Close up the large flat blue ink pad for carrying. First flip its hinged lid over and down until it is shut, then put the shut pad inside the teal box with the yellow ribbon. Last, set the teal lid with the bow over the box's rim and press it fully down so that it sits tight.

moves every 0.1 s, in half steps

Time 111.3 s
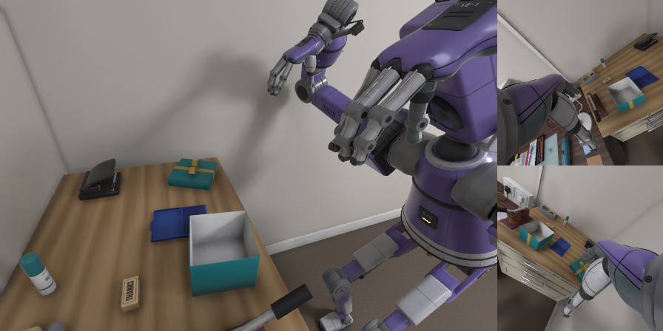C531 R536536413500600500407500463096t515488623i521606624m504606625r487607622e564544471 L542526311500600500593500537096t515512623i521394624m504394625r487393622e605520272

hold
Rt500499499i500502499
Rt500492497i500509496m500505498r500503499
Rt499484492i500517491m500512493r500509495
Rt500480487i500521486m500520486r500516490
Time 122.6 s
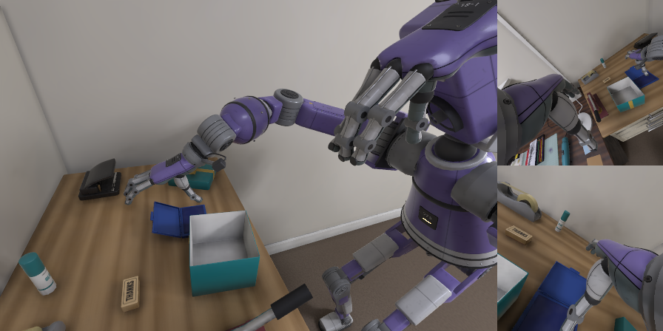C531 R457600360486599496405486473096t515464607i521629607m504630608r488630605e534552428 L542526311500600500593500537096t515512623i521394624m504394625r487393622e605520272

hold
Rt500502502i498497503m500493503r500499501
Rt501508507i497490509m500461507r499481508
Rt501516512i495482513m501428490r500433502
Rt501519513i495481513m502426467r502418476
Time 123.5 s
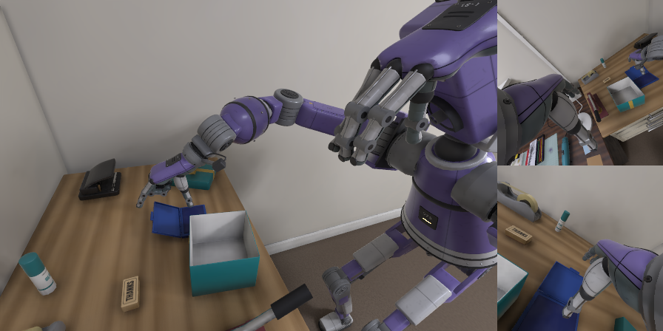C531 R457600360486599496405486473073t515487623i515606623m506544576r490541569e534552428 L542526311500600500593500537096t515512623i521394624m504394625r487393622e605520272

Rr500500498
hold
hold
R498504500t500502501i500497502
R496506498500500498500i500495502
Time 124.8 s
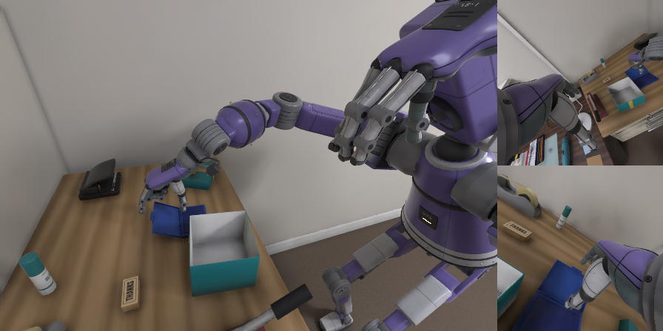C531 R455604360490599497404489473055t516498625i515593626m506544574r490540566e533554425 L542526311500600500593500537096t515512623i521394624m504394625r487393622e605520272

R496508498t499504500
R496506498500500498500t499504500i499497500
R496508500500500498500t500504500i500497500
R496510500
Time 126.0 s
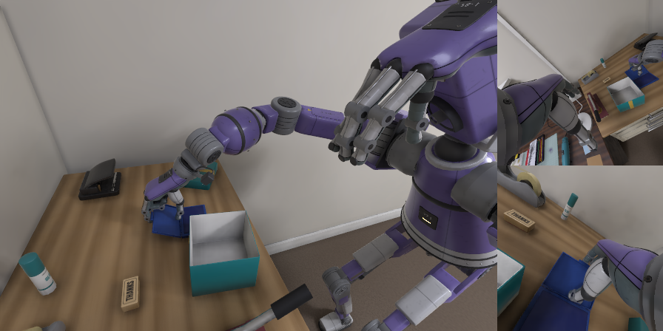C531 R455611360497600499404497472034t515513625i515580626m506544574r490540566e532557421 L542526311500600500593500537096t515512623i521394624m504394625r487393622e605520272

R496494500
R498492500t500503500i500494500
R500490500t500504500i500494500
R502488500t500504500i500493500
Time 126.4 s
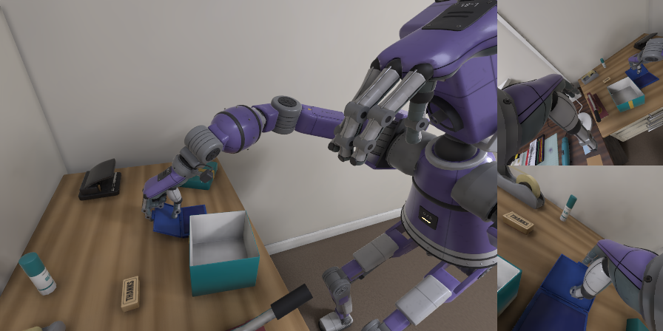C531 R454609360497600499404497472022t515521625i515573626m506543574r490540566e533556420 L542526311500600500593500537096t515512623i521394624m504394625r487393622e605520272

R504488500t500505500i500493500
R504488500t500505500i500493500m500500501
R502490502t500505500
R502490502t500505500i500494500
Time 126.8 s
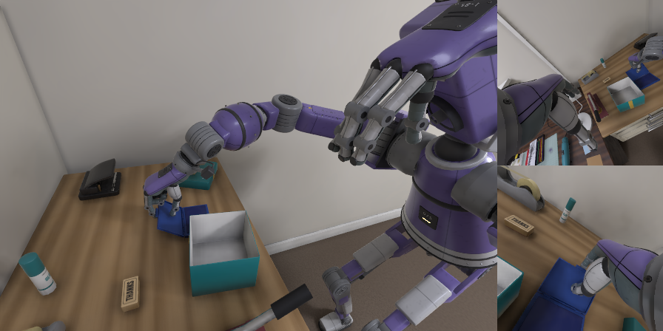C531 R455607360497600499404497472013t515527625i515566626m506543574r490540566e533555421 L542526311500600500593500537096t515512623i521394624m504394625r487393622e605520272

R504490502t500505499i500495499
R506488502500500502500t500505499i500493499
R506488502497500514500t500505500
R508488502493500526500i501495500
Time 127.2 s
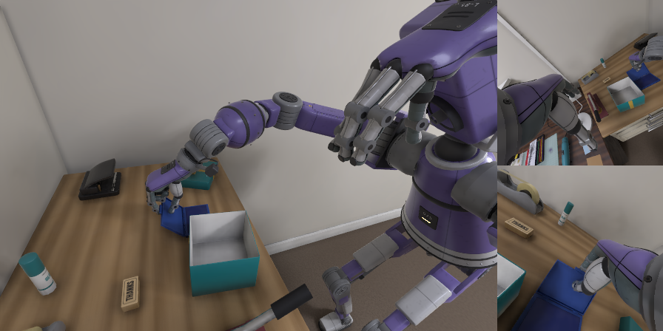C531 R456605360490599498404490473004t515532624i516559625m506543575r490540566e533554423 L542526311500600500593500537096t515512623i521394624m504394625r487393622e605520272

R514488505491500534500t500503500
R518488505489500534500t500501500i500499500
R520492505489500534500t501508498i501494498m500500498r500500498
R518494505491500532500t501514495i502488495m500500497r500500497
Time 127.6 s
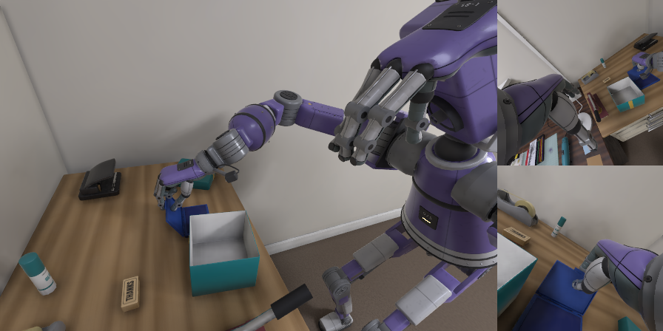C531 R458602361467594491410466474001t516534624i516557625m506544574r490540566e536555435 L542526311500600500593500537096t515512623i521394624m504394625r487393622e605520272

R512496502493500520500t501517494i502485494
R504500500498500508500m500500497r500500497
Rt502514495m500500497r500500497
Rt502511496m500500497
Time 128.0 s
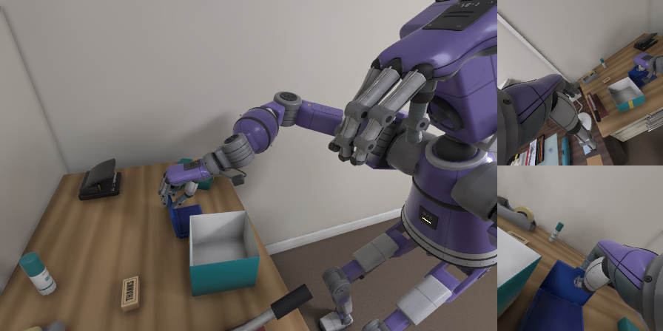C531 R459601361461591489412459475000t515540622i517553624m506544570r490540562e537557438 L542526311500600500593500537096t515512623i521394624m504394625r487393622e605520272

R498504502500500500500i502489496m500500497r500500497
Rm500500497
Rm500500497r500501497
R500504500500500502500
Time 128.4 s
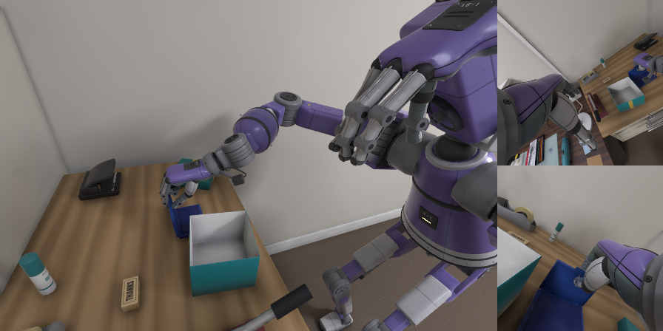C531 R459601361461591488412459475000t515539623i517552624m506544567r490541559e537557438 L542526311500600500593500537096t515512623i521394624m504394625r487393622e605520272

R504504502498500510500t502511496m500500497r500501498e504504510
R510506506493500520500
R516506509491500524500t502512496i502489495m500501497r500501498
R514506509491500524500t501509497i501491496m500501499r500501499
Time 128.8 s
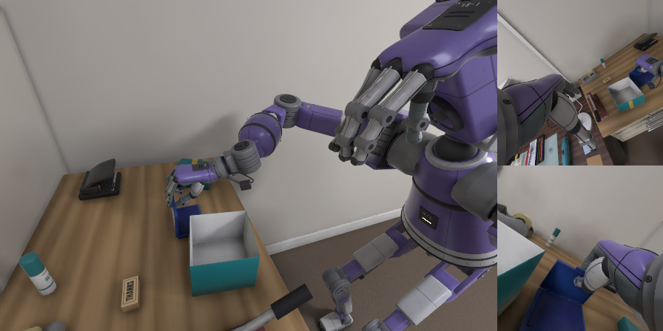C531 R461601362449585484419447477000t516540623i517552624m507544564r490542557e538560442 L542526311500600500593500537096t515512623i521394624m504394625r487393622e605520272

R508506504493500516500t500503499i500497499m500500501r500500501
Rt500499500i500501500r500499501
Rt500498500i500501500
Rt500497500i500502500
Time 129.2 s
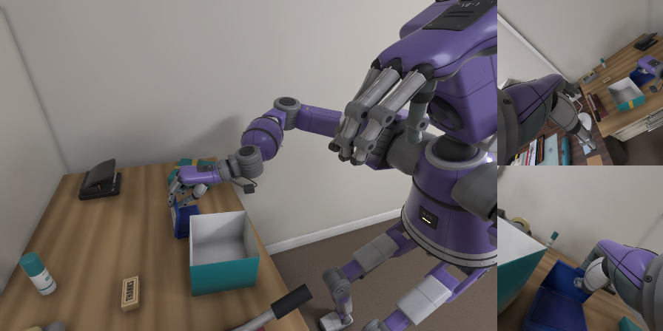C531 R462601362445582482421442478000t515539623i517554624m507544565r490541557e539562444 L542526311500600500593500537096t515512623i521394624m504394625r487393622e605520272

Rt501497500i500502500
Rt500494500i499506500m500499501r500500501
Rt500494501i499507501m500500502r500499505
Ri499507501m500498504r500499506
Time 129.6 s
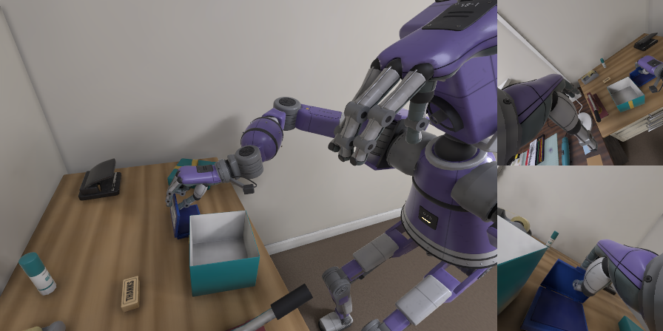C531 R462601362445582482421442478004t515533623i516560624m507544566r490541560e539563444 L542526311500600500593500537096t515512623i521394624m504394625r487393622e605520272

Rt500497501i499505501m500500507r500499506
Rt500496501i499504501r500500504
R496492498504498492500m500501504
R492482498507496484500t500496501i500503500m500500502r500500502
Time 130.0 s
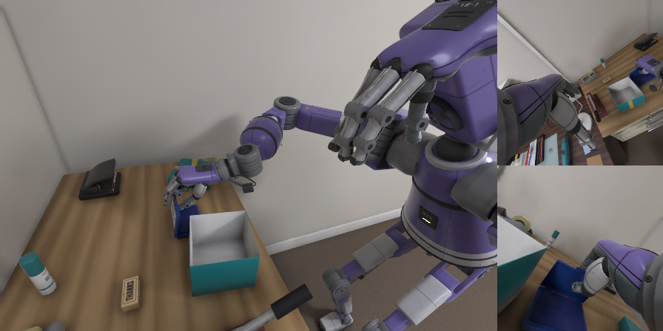C531 R461601362448584483419446477010t515529624i515565626m507543573r490540565e539562444 L542526311500600500593500537096t515512623i521394624m504394625r487393622e605520272

R488468496509494476500t500497501i500503500
R488462494511492470500t500498500i500502500e495444478
R486456493513492468500t500496500i500504500m499500501e495438466 Le500498500
R482460493513492468500t500499500i500502500e494446458
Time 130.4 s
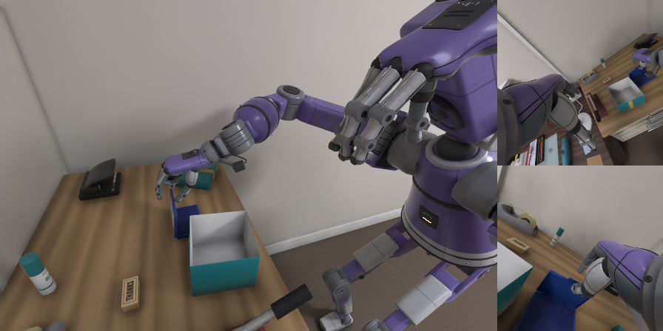C531 R459594361467594488412465469016t515525625i515568625m506543574r490540566e538552439 L542526311500600500593500537096t515512623i521394624m504394625r487393622e605519272

R478470491511492470500t500495500i500505500e490462450
R474480487509494474500t500498500i499502500
R467492485507498478500t500494500i499506500
R461504482507500482500t501499500i500501500
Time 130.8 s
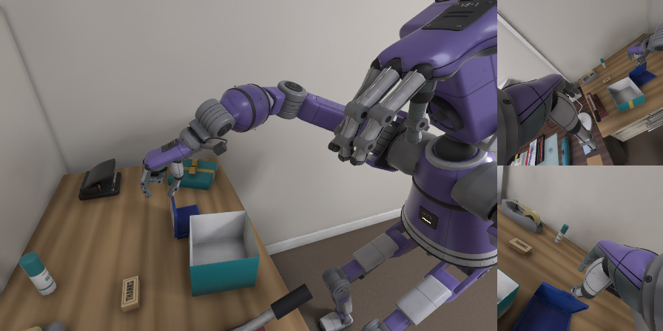C531 R455590359482598493409481464020t515522625i515571626m506543574r490540566e536547428 L542526311500600500593500537096t515512623i521394624m504394625r487393622e605520272

R466526487504500490500t500494500i500506500
R480538491t500499500i500501500
R504536504500500500500t500494500i500506500
R526528511t500499500i500501500
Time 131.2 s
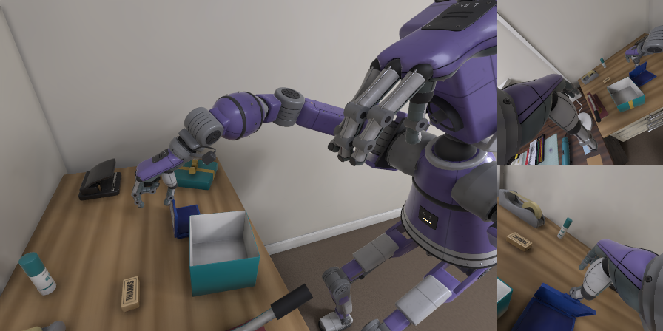C531 R452597358487599495408486464028t515517625i515577626m506543574r490540566e534550422 L542526311500600500593500537096t515512623i521394624m504394625r487393622e605520272

R541526518t500493500i500506500e510494548
R549528518t500498500i500501500e512492551
R545534518t500493500i500506500
R537538515t501499500i500501500
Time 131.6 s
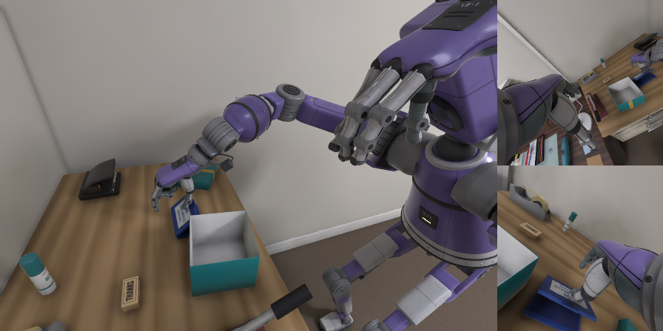C531 R461603361487599495408486464035t515512625i515581626m506543574r490540566e536550431 L542526311500600500593500537096t515512623i521394624m504394625r487393622e605520272

R526538511t501493500i500507500
R516534507t500498500i500502500
R506524502t500493500i500507500
R500516498t500497500i500503500
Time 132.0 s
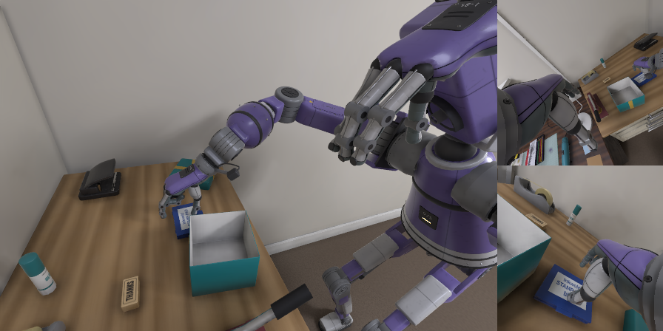C531 R464609363487599495408486464041t515508625i515585626m506543574r490540566e536552435 L542526311500600500593500537096t515512623i521394624m504394625r487393622e605520272

R496508498t500493500i500507500
R494506498t500496500i500503500
R496508498t500493500i500505500
R496506498t500493499
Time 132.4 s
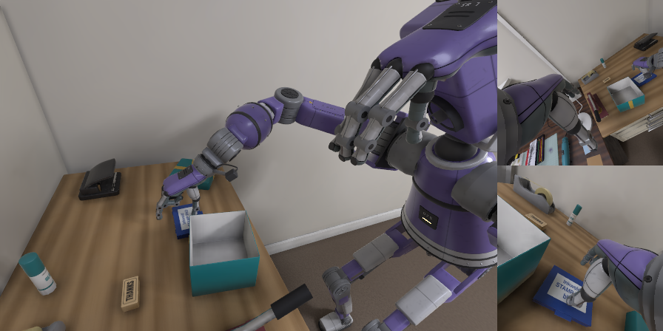C531 R463610362487599495408486464050t514503625i515592626m506543574r490540566e536553434 L542526311500600500593500537096t515512623i521394624m504394625r487393622e605520272

R498500500t501490499i500505500
R502492500t501491499i500504500
R508488498502500498500t501491499i500505500
R514490497502500494500t500498500
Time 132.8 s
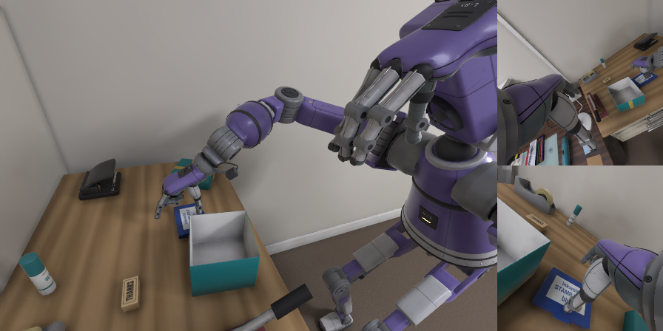C531 R464608362489599496408488464064t515492624i515598626m506543574r490540566e536552434 L542526311500600500593500537096t515512623i521394624m504394625r487393622e605520272

R522498491504500490500t500499500i500504499
R528504489505500486500i500503499
R530504489505500486500t500498500i500504499
R528504491505500486500e500486490
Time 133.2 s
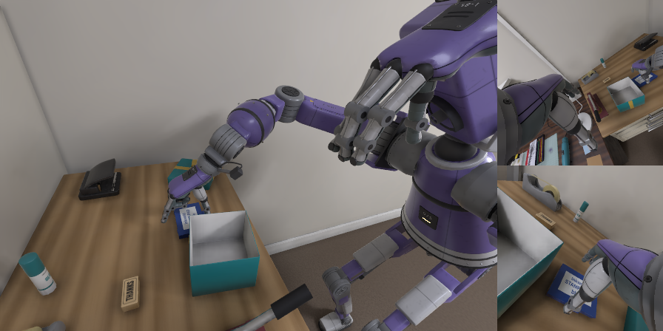C531 R470609360497600499407497463067t515491624i515603625m506543574r490540566e536551432 L542526311500600500593500537096t515512623i521394624m504394625r487393622e605520272

R518502495t500499500e500486492
R506500496502500496500e500492494
Re500500498
hold
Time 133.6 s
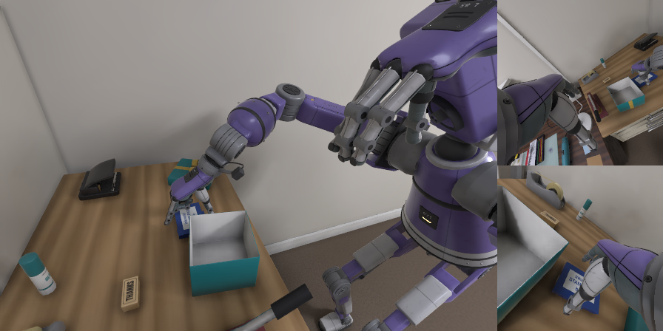C531 R471609359500600500407500463068t515490624i515603625m506543574r490540566e536549431 L542526311500600500593500537096t515512623i521394624m504394625r487393622e605520272

hold
R500506500t500502501i500498501
R500516500500498500500t500507502i500495502m500500499r500500499
R500522500t500504501i500498501m501500500r501500500
